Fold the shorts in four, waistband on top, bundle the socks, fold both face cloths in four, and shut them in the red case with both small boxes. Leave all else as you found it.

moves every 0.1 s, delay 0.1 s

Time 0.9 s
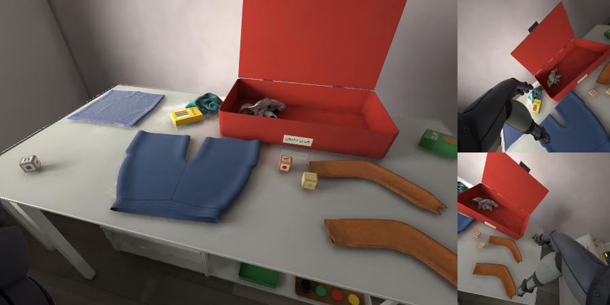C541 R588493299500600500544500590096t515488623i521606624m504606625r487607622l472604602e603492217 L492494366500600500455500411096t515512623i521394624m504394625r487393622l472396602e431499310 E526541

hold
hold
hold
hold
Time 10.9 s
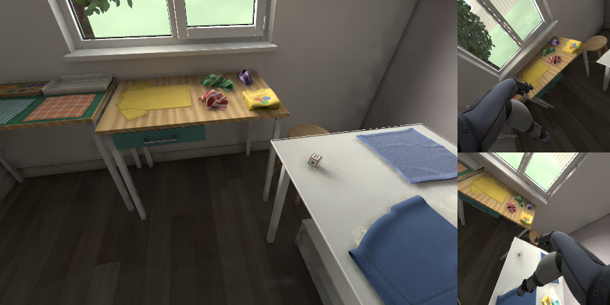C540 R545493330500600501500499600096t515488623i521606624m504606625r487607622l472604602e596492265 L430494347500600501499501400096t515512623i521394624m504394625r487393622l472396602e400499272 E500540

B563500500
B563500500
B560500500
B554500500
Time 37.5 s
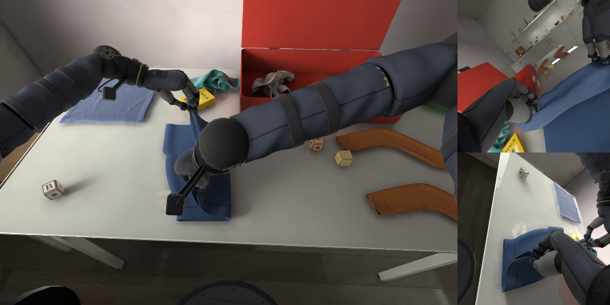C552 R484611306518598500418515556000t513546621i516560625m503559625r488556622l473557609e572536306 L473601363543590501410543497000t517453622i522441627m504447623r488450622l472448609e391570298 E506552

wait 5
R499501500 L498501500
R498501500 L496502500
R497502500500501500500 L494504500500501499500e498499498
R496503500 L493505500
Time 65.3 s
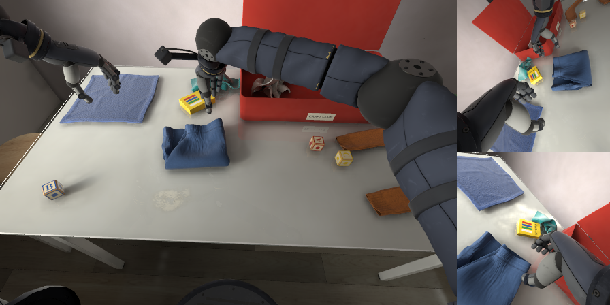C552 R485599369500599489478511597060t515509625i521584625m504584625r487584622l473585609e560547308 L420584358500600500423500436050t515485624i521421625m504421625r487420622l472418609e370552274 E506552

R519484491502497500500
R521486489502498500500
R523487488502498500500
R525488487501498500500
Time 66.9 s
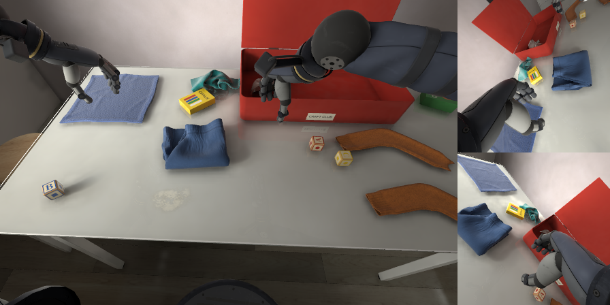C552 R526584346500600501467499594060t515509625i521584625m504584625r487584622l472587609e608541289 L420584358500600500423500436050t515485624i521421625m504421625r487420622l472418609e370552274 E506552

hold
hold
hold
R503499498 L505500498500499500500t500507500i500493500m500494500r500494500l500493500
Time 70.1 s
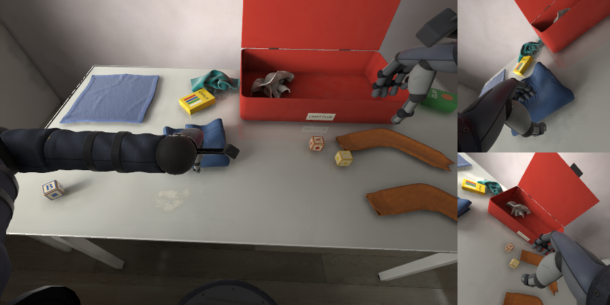C552 R576567328500600500500500600060t515509625i521584625m504584625r487584622l472587609e634541251 L478624338499599514504514401066t515494624i521413625m504413625r487412622l472410609e399574302 E506552

hold
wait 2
L500500500
L500501500
L500503500
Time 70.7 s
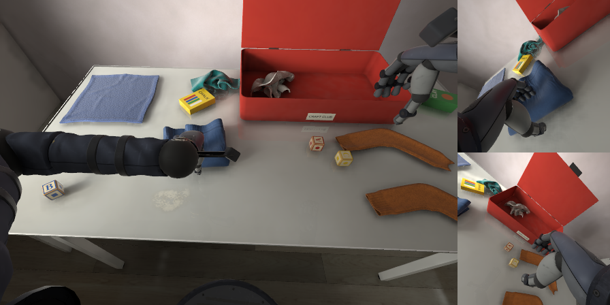C552 R576567328500600500500500600060t515509625i521584625m504584625r487584622l472587609e634541251 L478625338499599514505514401066t515494624i521413625m504413625r487412622l472410609e399575302 E506552

L500503500
L500503500
L500503500
L500503500
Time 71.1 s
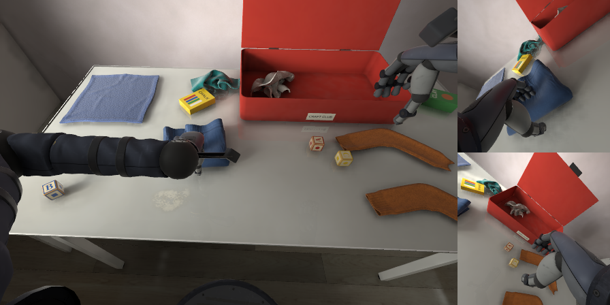C552 R576567328500600500500500600060t515509625i521584625m504584625r487584622l472587609e634541251 L478626338499599514505514401066t515494624i521413625m504413625r487412622l472410609e399575302 E506552

L499503501
L499503501
L500503500
L500504500
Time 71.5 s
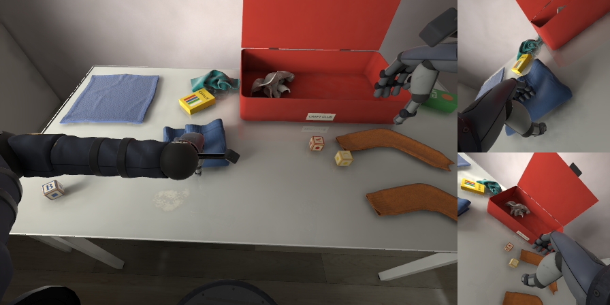C552 R576567328500600500500500600060t515509625i521584625m504584625r487584622l472587609e634541251 L478627339499599514505514401066t515494624i521413625m504413625r487412622l472410609e399576302 E506552

hold
L499503500t501495500i500502500m500501500r500506500l501506500
Lt501490500i500505500m500502500
Lt501480499i500510500m500505500r500505500
Lt502469495i500516499m500509499r500503500l500502500
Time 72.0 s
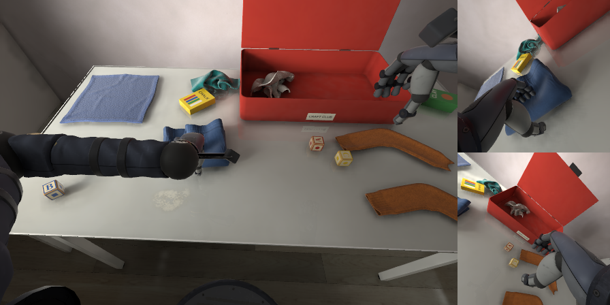C552 R576567328500600500500500600060t515509625i521584625m504584625r487584622l472587609e634541251 L478627339499599514505514401064t515493624i521414625m504413625r487415622l473415609e399576302 E506552

Lt502472494i499517498m500511499r500505500l500504500
L500502500t500515501i500496500m500501500r500499500l500499500
Lt499529504i500489501m500497501
Lt499532503i501487501m500495501
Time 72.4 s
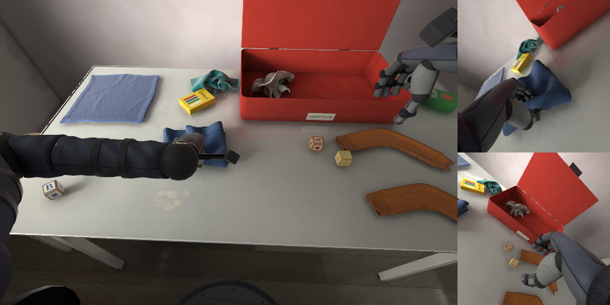C552 R576567328500600500500500600060t515509625i521584625m504584625r487584622l472587609e634541251 L478628339499599514505514401022t516463620i521429624m504423624r487421622l473419609e399576302 E506552

Lt499515501i500491500m500497501
Lt499510500i500495500
Lt500498500i500500499m500501500r500505500l500504500
Lt501484499i500508500m500504499
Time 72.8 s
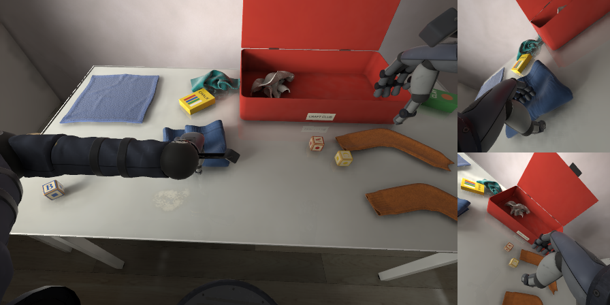C552 R576567328500600500500500600060t515509625i521584625m504584625r487584622l472587609e634541251 L478627339499599514505514401059t515490624i521414625m504418626r487418622l473416609e399576302 E506552

Lt502469495i500516499m500508498
L499503500t503459488i499522497m500511497l500502500
Lt499510501i500499500m500500501r500498500l500499500
Lt498527504m500496502
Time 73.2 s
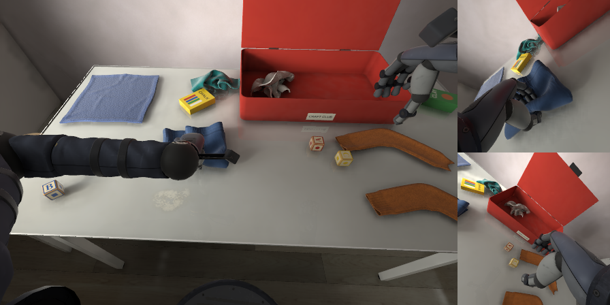C552 R576567327500600500500500600060t515509625i521584625m504584625r487584622l472587609e634541251 L478628339499599514505514401021t517462620i521427624m504425624r487423622l473420609e399576302 E506552

Lt498535505i501489501m500493502
Lt499513501i501493501m500495501
Lt500507501
hold
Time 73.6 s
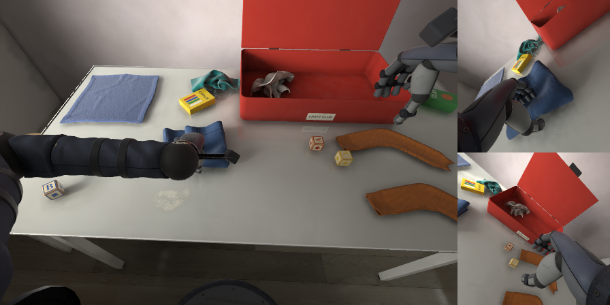C552 R576566328500600500500500600060t515509625i521584625m504584625r487584622l472587609e634541251 L478627339499599514505514401052t515487624i521419625m504420626r487421622l473419609e399576302 E506552

Lt500497500i500504500m500503500r500503500l500502500
Lm500504500
Lt500497500i499505500r500502500
Lt500496500i499502500r500504500l500504500
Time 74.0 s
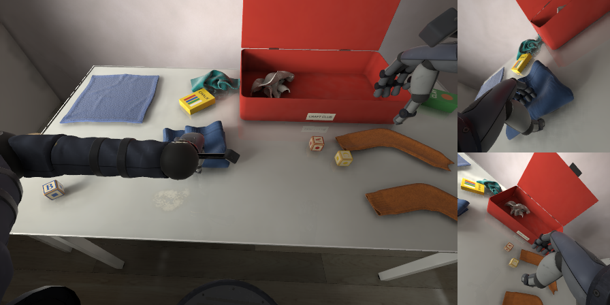C552 R576567328500600500500500600060t515509625i521584625m504584625r487584622l472587609e634541251 L478627339499599514505514401049t515485624i522421626m504422626r487423622l473421609e399576302 E506552

Lt501487499i499505499m500504499r500504500l500504500
Lt502480496i500509498m500506498r500504500l500504500
Lt502471492i500516497m500510497r500503500l500503500
Li500514497m500509498r500504500l500505500
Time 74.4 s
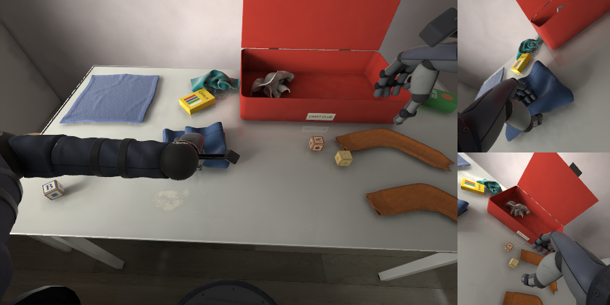C552 R576567328500600500500500600060t515509625i521584625m504584625r487584622l472587609e634541251 L478628339499599514505514401028t516470622i521427625m504426624r487427622l473425609e399576302 E506552

Lt500492499i500508499m500506500r500505500l500505500
L500502500t500504503i500502501m500504501r500506500l500506500
L500503500t499507503i500500501r500506500l500505500
Lt499506503r500505500l500505500
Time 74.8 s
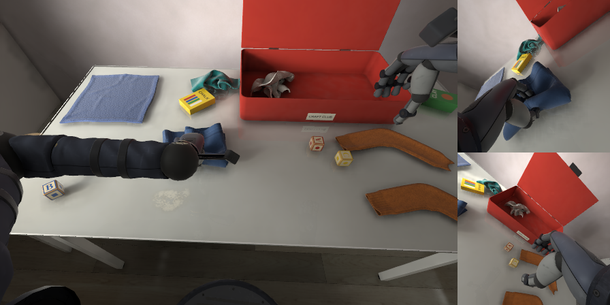C552 R576566328500600500500500600060t515509625i521584625m504584625r487584622l472587609e634541251 L478628339499599515505515401011t516461621i521436624m504433624r487433622l473432609e399576302 E506552

Lt500505502r500503500l500502500
Lt500507502i500497501m500499501r500498500l500498500
Lt500510501i500494501m500496501r500494500l500493500
Lt499510501i500494501m500495501r500493500l500493500
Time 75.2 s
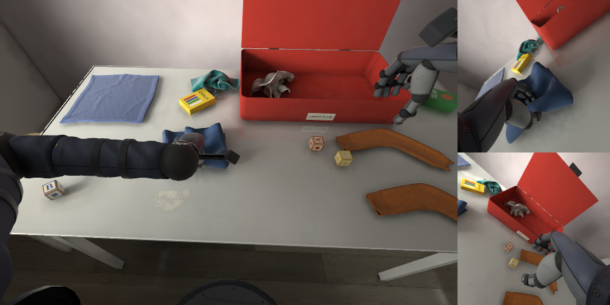C552 R576567328500600500500500600060t515509625i521584625m504584625r487584622l472587609e634541251 L478628339499599515505515401020t516469624i521435624m504433625r487435622l472433609e399576302 E506552

Li500494501r500494500l500495500
Li501495501m500497500r500497500
L500502500t500497500i500499500m500500501r500506500l500506500
Lt501491499i500504500m500503500l500506500
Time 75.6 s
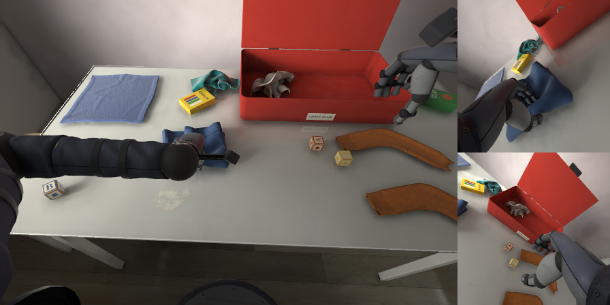C552 R576567328500600500500500600060t515509625i521584625m504584625r487584622l472587609e634541251 L478628339499599515505515401030t515475624i521430625m504429625r487428622l472427609e399576302 E506552

Lt501483496i500508499m500505499
Lt502480494i500510498m500506498
L500503499t502479492i500513496m500507498r500502500l500502500
Lt502487495i500510497r500503500
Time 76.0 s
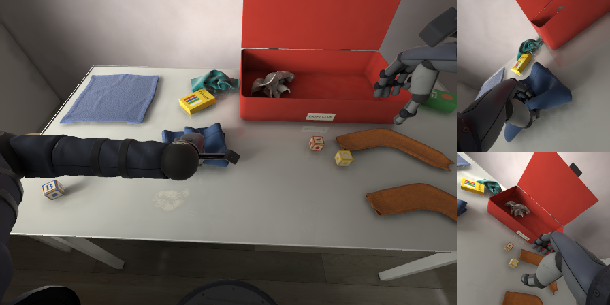C552 R576567328500600500500500600060t515509625i521584625m504584625r487584622l472587609e634541251 L478628339499599515505515401008t516459620i521436624m504434624r487435622l472433609e399576302 E506552

Lt503481491i499514495m501508498l500503500
Lr500503500
L499502499t503476487i499518494m500509498l500502500
Lt504475486i500519493m500509497r500503500l500502500
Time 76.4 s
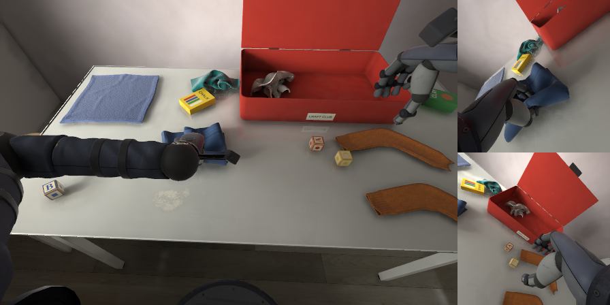C552 R576567328500600500500500600060t515509625i521584625m504584625r487584622l472587609e634541251 L478628339499599515505515401004t516456620i520437624m504437624r487437622l472436609e399576302 E506552

Lt504475486i500520493m500510497l500502500
L500503500t504474485i499521492m501510496r500504499l500503500
hold
Lt503473484i498522492m500511496
hold
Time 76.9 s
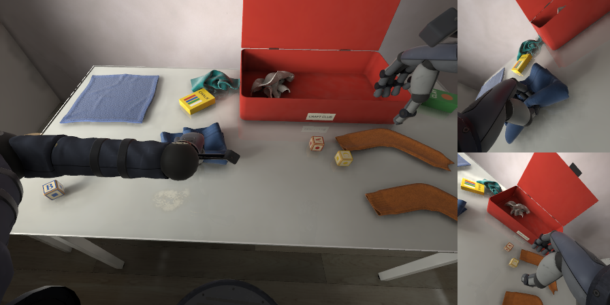C552 R576567328500600500500500600060t515509625i521584625m504584625r487584622l472587609e634541251 L478627339499599515505515401003t516455620i520437625m504438624r487440622l472440609e399576302 E506552

Lr500502500
L499503499t504472484i500523491m501511496r500503500l500501500
hold
Lm501512496l500502500
Lr501503499
Lt504471483i500524491m501512495
hold
Lm501512495
Lt504470482i499524490m501513495r500503500l500501500
hold
